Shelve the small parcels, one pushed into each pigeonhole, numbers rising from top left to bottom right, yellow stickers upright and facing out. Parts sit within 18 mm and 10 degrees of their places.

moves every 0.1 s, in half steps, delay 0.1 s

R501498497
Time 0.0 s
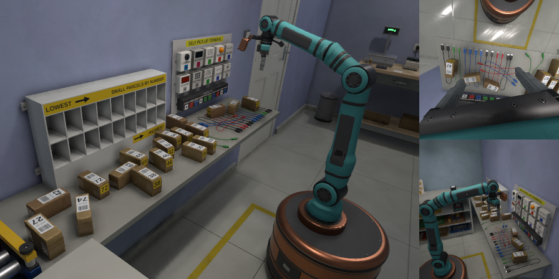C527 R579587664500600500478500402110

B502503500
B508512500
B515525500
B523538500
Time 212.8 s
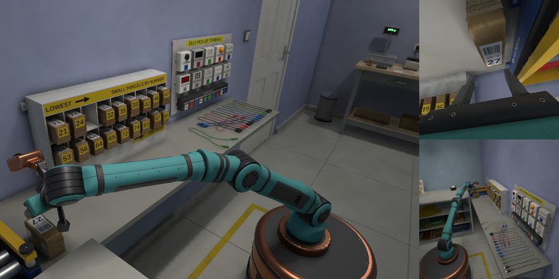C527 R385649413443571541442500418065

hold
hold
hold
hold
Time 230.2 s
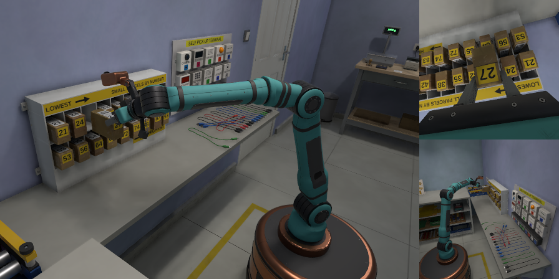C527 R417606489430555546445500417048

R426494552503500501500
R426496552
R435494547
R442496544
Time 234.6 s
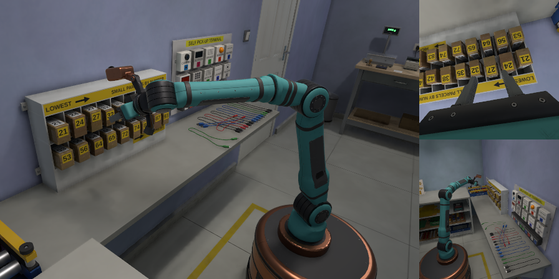C527 R426600483430554546445500417054

done
